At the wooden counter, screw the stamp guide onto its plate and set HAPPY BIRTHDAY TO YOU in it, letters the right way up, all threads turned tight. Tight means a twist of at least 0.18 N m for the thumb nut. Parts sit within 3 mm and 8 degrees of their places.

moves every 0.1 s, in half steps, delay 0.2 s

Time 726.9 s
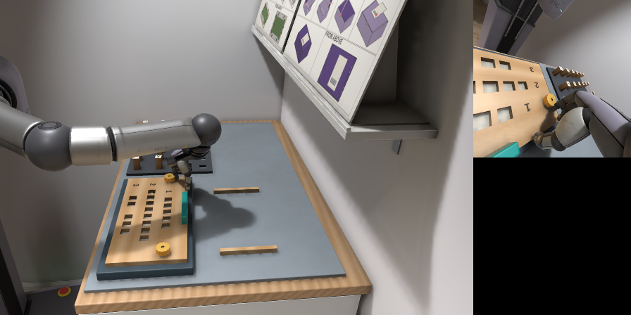C528 R469624449500600500441500581027t512511604i511565605m505537562r492534555e417577401

R468500496i500503500
R462500509i499505500
R462498527
R472498541
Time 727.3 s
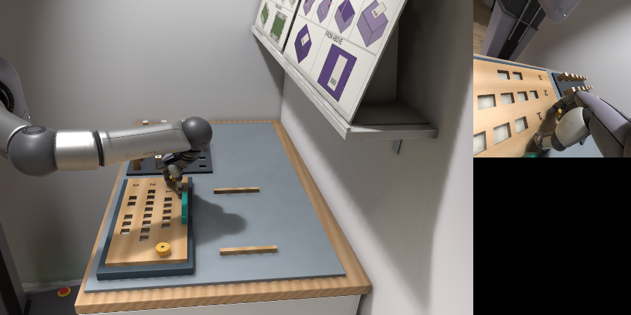C528 R463624446500600500440500580027t512511604i513564605m505537562r492534555e414577396

R490498553
R505500558
R508500542
hold
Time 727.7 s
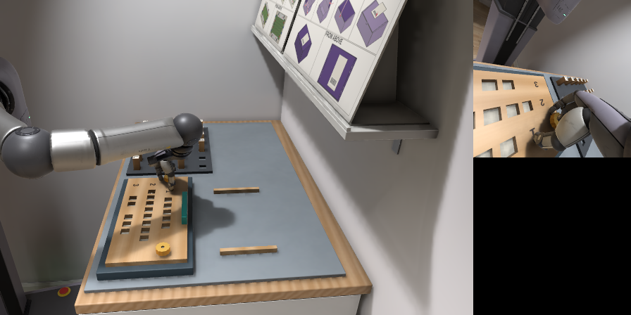C528 R460624453500600500440500580028t512511604i512566605m505537562r492534555e415577398

R501498506
hold
hold
hold
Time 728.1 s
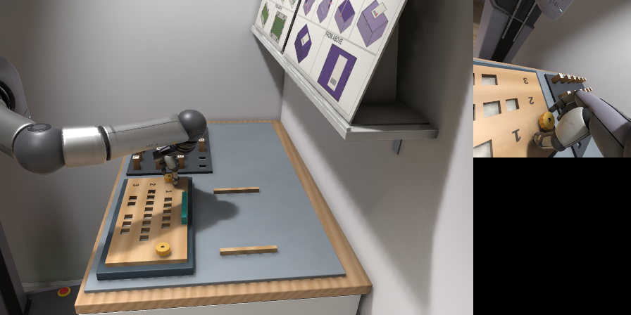C528 R461624457500600500440500580028t512511604i512567605m505537562r492534555e416577399

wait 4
R500498502500518500500t500502500i500499500
R500498502500534500500t501506500i501495500m500500499r500500499
R500498500500532500500t500504500i500497500m500500501r500500501
Rt500503500i500498500m500499500r499500500
